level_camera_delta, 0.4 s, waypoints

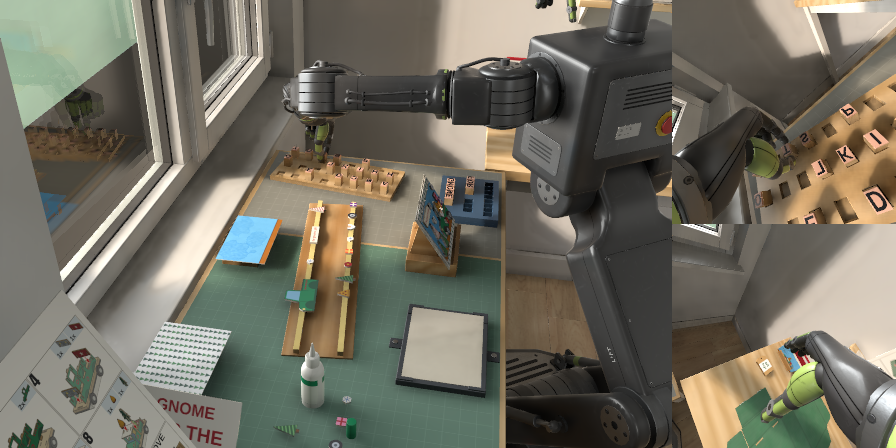R 516 489 1667, 0 100 0, -39 0 92, 96, tips 15 -12 123, 21 106 124, 4 106 125, -13 107 122, -28 104 102. L -24 816 1575, 0 100 0, -33 0 -94, 10, tips 15 -29 125, 15 -65 126, 7 -43 74, -10 -40 66, -22 -39 59. Base. Camera 853, 0 55 84, 100 -1 0

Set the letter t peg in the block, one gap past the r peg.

R500500500500500500500 L500503500500500500490t500497499i500504499m500500499r500500500l500500500 B500500500
